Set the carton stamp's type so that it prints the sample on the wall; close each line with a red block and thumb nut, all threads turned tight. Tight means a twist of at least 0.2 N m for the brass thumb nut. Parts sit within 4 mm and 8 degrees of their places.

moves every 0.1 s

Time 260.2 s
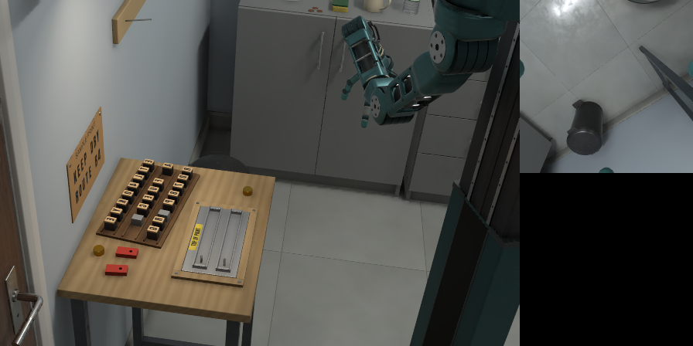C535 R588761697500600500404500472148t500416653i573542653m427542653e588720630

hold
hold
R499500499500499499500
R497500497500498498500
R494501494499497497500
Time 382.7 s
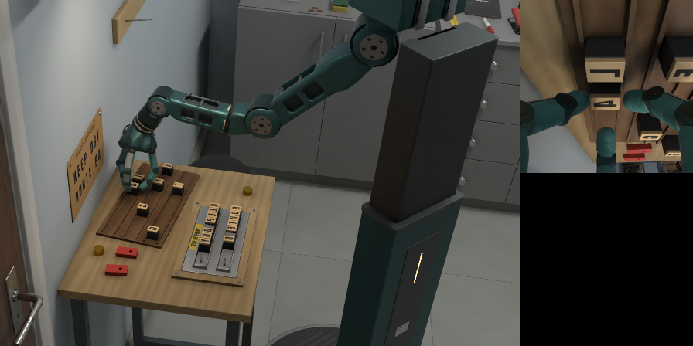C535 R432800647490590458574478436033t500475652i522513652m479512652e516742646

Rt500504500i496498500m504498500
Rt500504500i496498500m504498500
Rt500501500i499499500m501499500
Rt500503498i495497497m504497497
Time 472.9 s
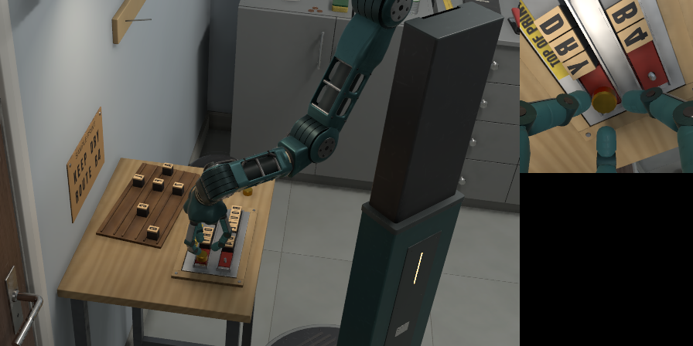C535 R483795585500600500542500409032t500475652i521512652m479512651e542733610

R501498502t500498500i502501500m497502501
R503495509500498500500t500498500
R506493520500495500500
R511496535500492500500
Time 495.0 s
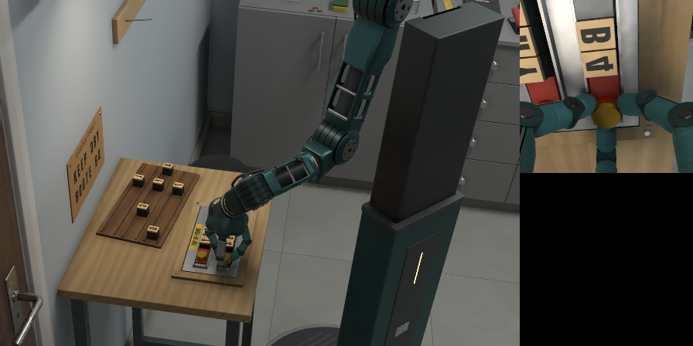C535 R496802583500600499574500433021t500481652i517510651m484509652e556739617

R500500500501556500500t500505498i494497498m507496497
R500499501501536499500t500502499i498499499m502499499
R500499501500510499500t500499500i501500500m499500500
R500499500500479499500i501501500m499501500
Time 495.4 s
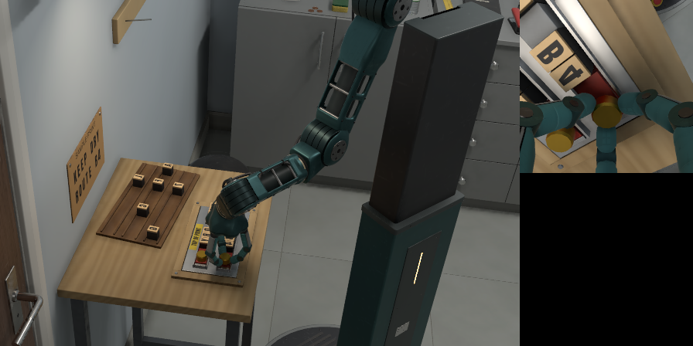C535 R495802583500600500534500406024t500480652i518511652m483510652e549736611

R500499500500454500500t500498500i501501500m498501500
R501499501500443500500t500498500i501501500
R501500501500441500500i501501501m501499501
R500501501500441500500t500503499i498499499m503498499
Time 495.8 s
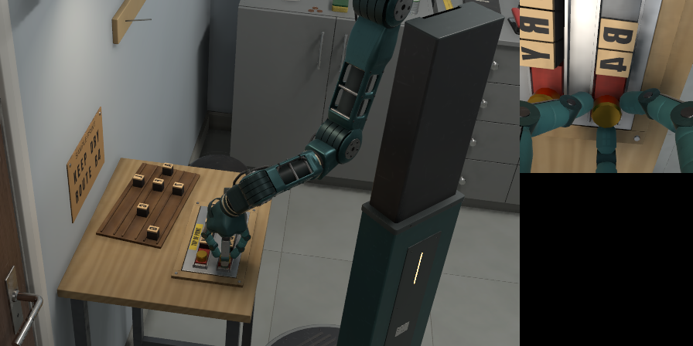C535 R496801583500600500592500460027t500478652i520511652m482510653e558740620

R500502500500444500500t500507498i493496498m508495497
R500501500499464501500t500509497i489494495m511494494
R500500501499486501500
hold
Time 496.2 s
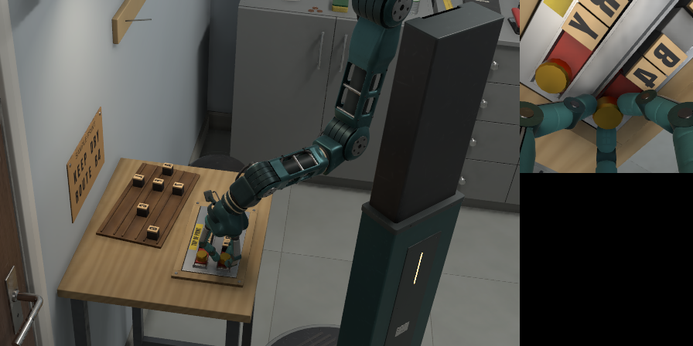C535 R495802583499600500600501502021t500482651i517510651m484509652e564741626

hold
R501500501500525499500
R501500501500548499500t500503499i495497498m506497497
R500500501500559500500i494497498m507496497
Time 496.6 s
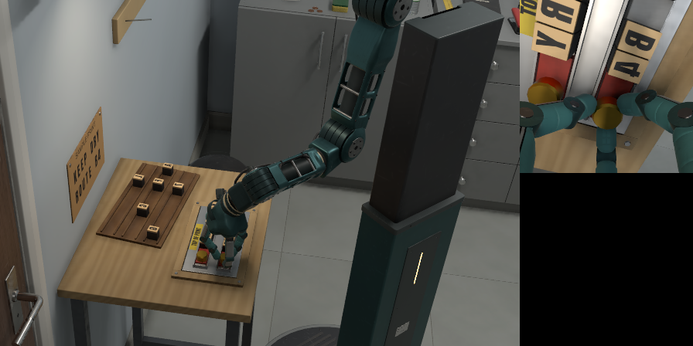C535 R495802583500600500591500459021t500481651i517510651m484509652e561740622

R500500500500560500500t500505498i493496497m508495496
R500500500501560500500t500506497i492496496m509495495
R500499500501555499500t500504498i494497497m507496497
R500499500500535499500t500501499i498499499m502499499
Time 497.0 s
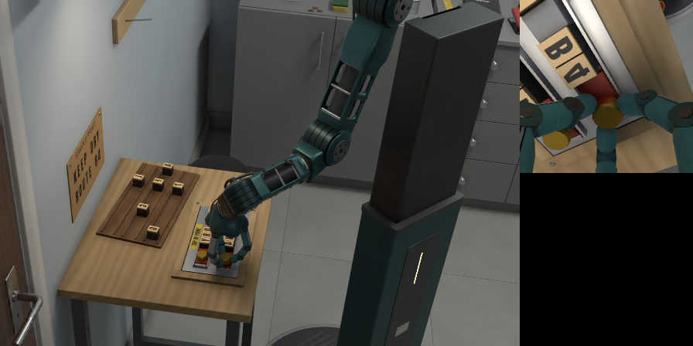C535 R495802583500600500534500406022t500481651i517510651m484509652e550736612

R500498500500510500500t500499500i501500500m499500500
R501498500500478500500t500499500i501501500m498501500
R501498500500454500500t500498500i501501500m498501500
R501499501500443500500m498501500
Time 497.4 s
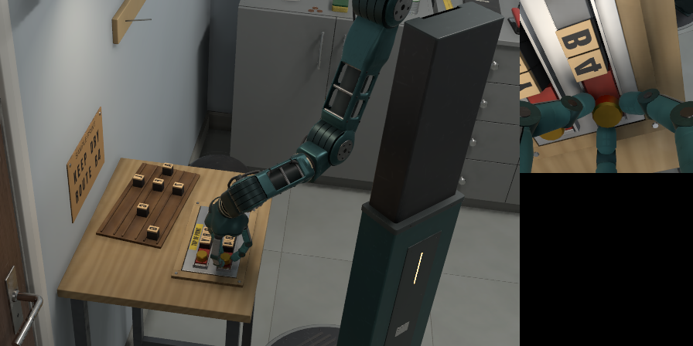C535 R496801583500600500567500425026t500479651i519511652m482511652e553737614

R500500500500441500500t500498501i499500501m499501501
R500501500500440500500t500498501i498499501
R500502500499444500500t500498501
R499501501499465501500t500501500i499499499m502499499
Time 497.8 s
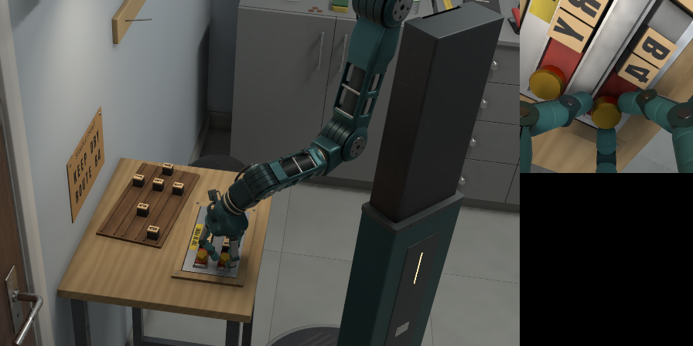C535 R496802583501600500600499497028t500477652i518511653m481511653e562741624

R499500501499491501500t500505498i495497497m507496497
R500500500500522500500t500509497i491495495m511494495
R501501499500545500500t500508497i490494496m512493495
R499500499500557501500
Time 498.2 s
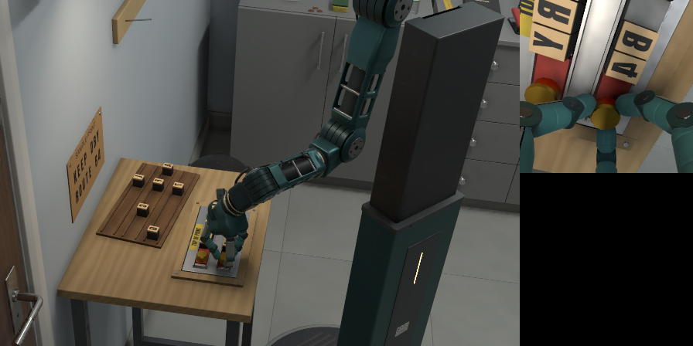C535 R496802583500600500595500469021t500481651i516509651m483510652e561740622

R499499500500560500500m509495496
R499499500500560500500
R498499500501556500500t500505498i494496497m507496497
R498499500501536500500t500502499i498499499m502499499
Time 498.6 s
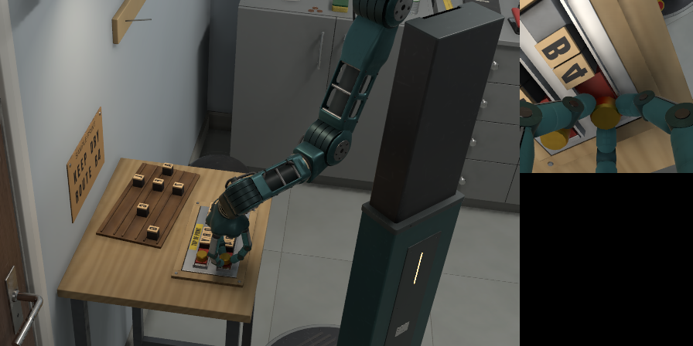C535 R496802583500600499541500409021t500481651i516509651m483510652e551736612

R499498501501510500500t500499500i501500500m499500500
R500498501500479499500t500499500i501501500
R500499501500455499500t500498500i502501500m499501500
R501499501500443500500
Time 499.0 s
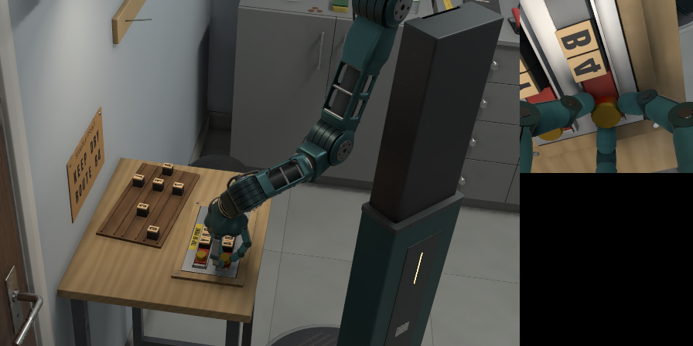C535 R495802583500600500567500426026t500478652i518511652m482511652e553737614

R501500501500441500500t500498501i501501501m502499500
R501501501500441500500t500501500i497498499m504498498
R500502500500445501500t500505498i493496497m508495496
R500501500499465501500t500508497i489494495m511494495
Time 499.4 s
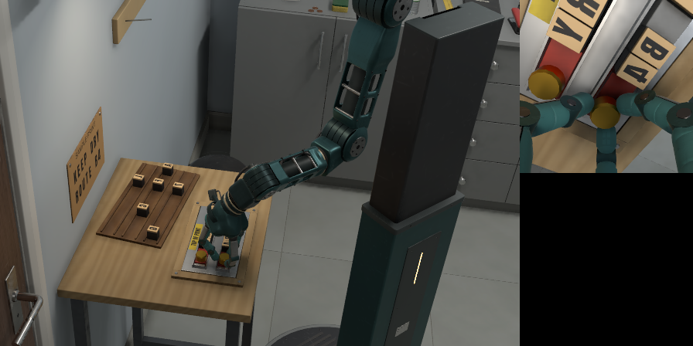C535 R495802583500600501600500496023t500479651i516509651m483510651e562741624

R500500501499491501500
R501500500499521500500
R501500500500545499500t500503499i496498498m506496497
R500500500500557500500
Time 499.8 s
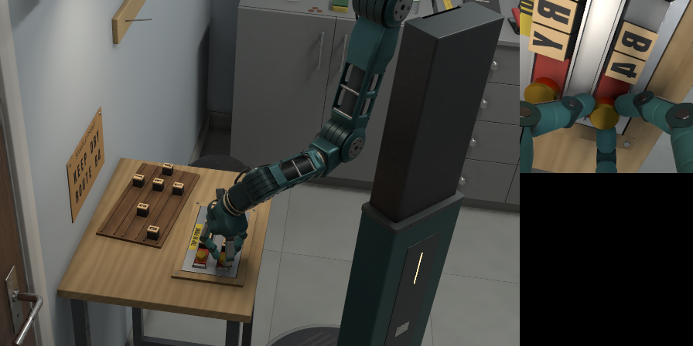C535 R496802583500600500595500469021t500480651i515509651m483510652e561740622

R500500500501559500500t500504498i495497498m508495496
R500500500500560500500t500505498i494497497m509495496
R500500500500556500500i495497498m507496497
R499499501501536500500t500501499i498499499m502499499
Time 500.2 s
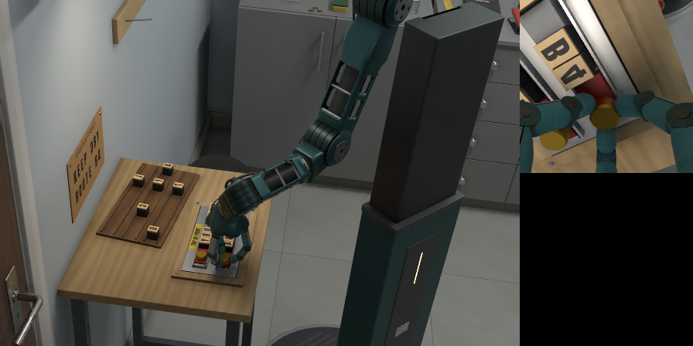C535 R496802583499600500534500406022t500480651i515509651m483510652e550736612

R499498501501509499500t500499500i501500500m499500500
R500498501500478499500t500498500i501501500m499501500
R500499501499454500500m499501500
R501499501500443500500t500499500
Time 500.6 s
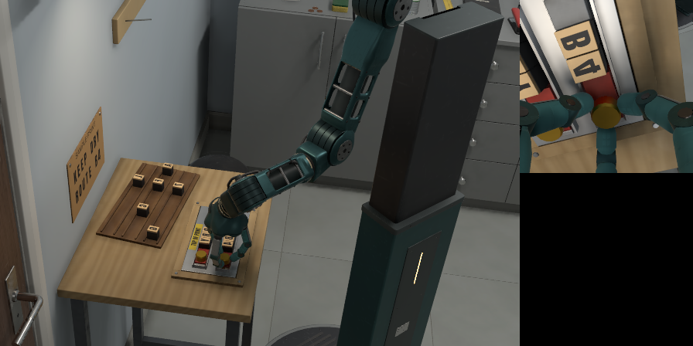C535 R495802583501600500567500425026t500478651i517510651m481511652e553737614

R501499501500441500500t500500501i502501501
R500501500499440500500t500502501
R500502500499444501500
R499501500499465502500t500499500i499500500m501499500
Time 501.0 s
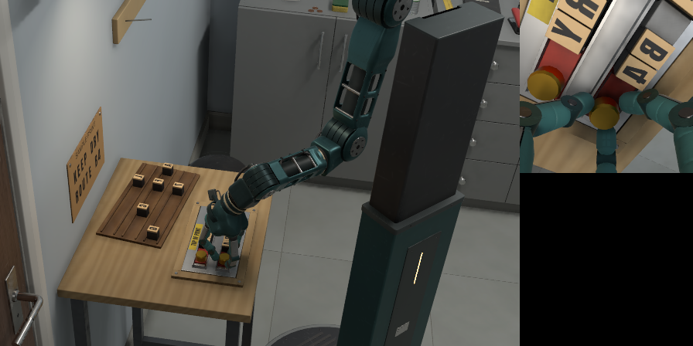C535 R496802583500600501600500496027t500479652i519511652m481511652e562741624

R500500500499491501500t500502499i495497498m505497498
R500501500500521500500t500507497i490494496m510494496
R500501499500545500500i491495496
R500500499500557500500t500505498i495497498m507496497
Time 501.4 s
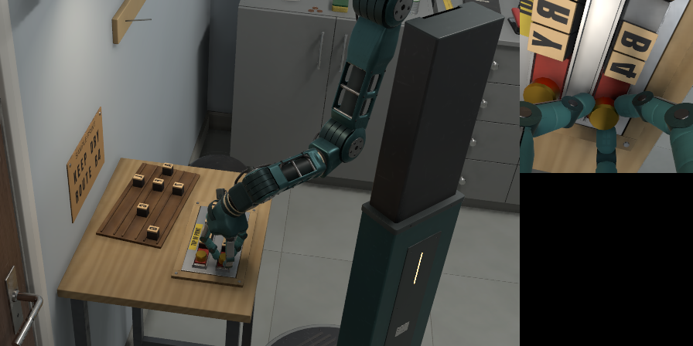C535 R496802583500600500595500469021t500480652i515508651m483510651e561740622

R499500500500560500500t500505498i495497498m507496497
R499500500500560500500t500506497i494496497m508495496
R499499501501556500500t500505498i495497497m507496497
R499499501501535500500t500501499i498499499m502499499
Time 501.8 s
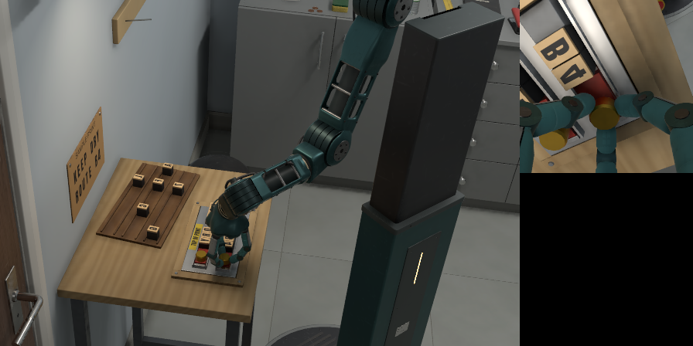C535 R496802582499600500540500409021t500480651i515509651m483510652e550736612

R499498501501509499500t500499500i501500500m499500500
R500498501500479499500t500498500m499501500
R500499501499455499500t500498500i501501500m498501500
R501499502499443500500m499501500
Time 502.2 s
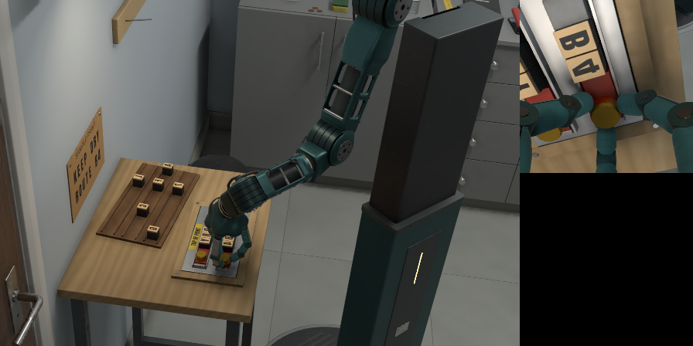C535 R495802583501600500566500425026t500478652i517510652m481511652e553737614

R500500501500440500500t500501501i501501501m501499501
R500501500500440500500t500503501m503498501
R500502500500445501500i502501501m499500500
R500501500499465501500t500501500i498499500m502499499
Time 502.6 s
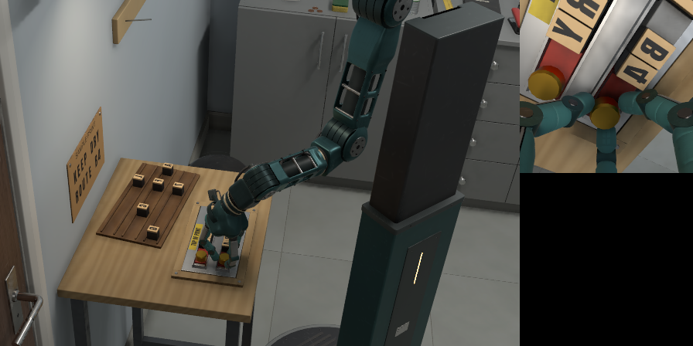C535 R495802583500600501600500496026t500479653i518511652m482511653e562741624

R500500500499491501500t500504498i493496497m506497497
R501501500499522500500t500507496i490494495m511494495
R501501500500545500500t500505498i493496497m508496497
R500500499500557500500t500505498i495497498m507496497
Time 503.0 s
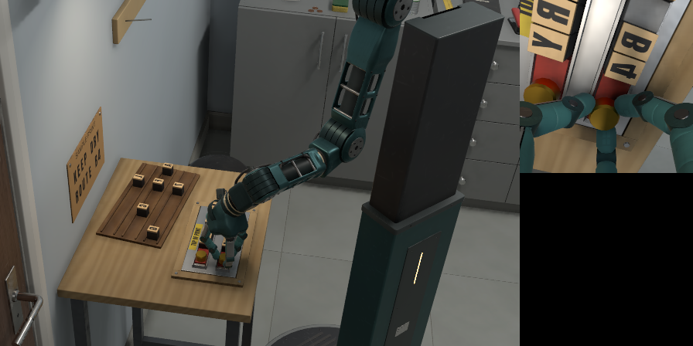C535 R496802583500600500591500459021t500480652i515509651m483510652e561740622

R499500499500559500500t500506497i494497497m508495496
R499500500500559500500t500507497i493496497m509494496
R499499500500556500500t500505498i494496497m508495497
R499499501501536500500t500501500i498499499m503498499
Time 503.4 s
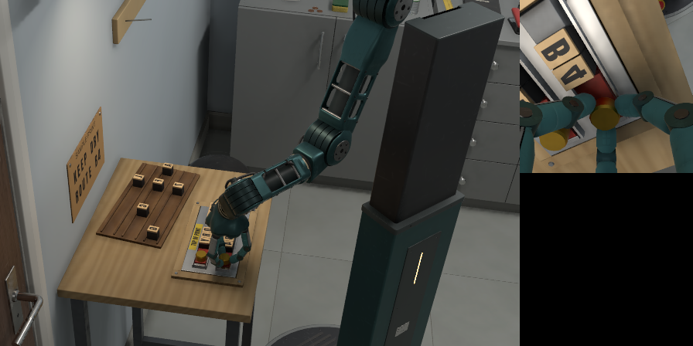C535 R496802583499600499541500409021t500480652i515509651m483510652e551736612

R499498501501510499500t500499500i501500500m499500500
R500498501500478499500t500498500i501501500m499501500
R500499501499454499500t500497500i501501500m498501500
R501499501499443500500
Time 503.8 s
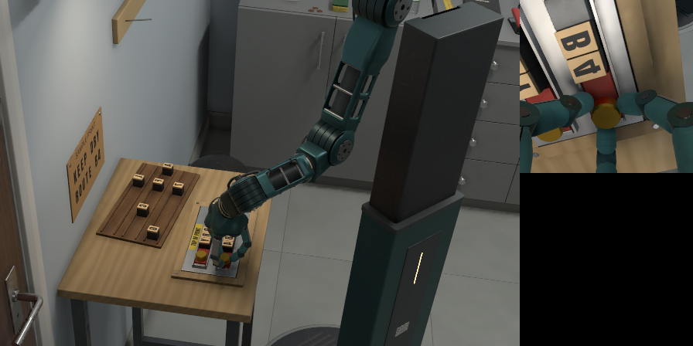C535 R495802583501600500567500425027t500478652i518510652m481511653e553737614

R501500500500441500500t500502501i501501501
R500501500500440500500t500501500i499499500m503498499
R499502500499444501500t500505498i495497498m507496497
R499501500499465501500t500508496i490494495m511493495
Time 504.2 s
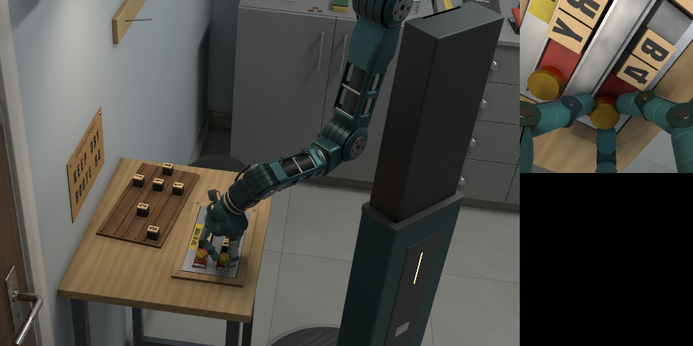C535 R495802583500600500600500497023t500479652i516509652m482510652e562741624

R500500500499487501500i490494495m511494495
hold
Rt500505498i493496497m509495496
R500500500500504500500t500506498i492495496m509494496
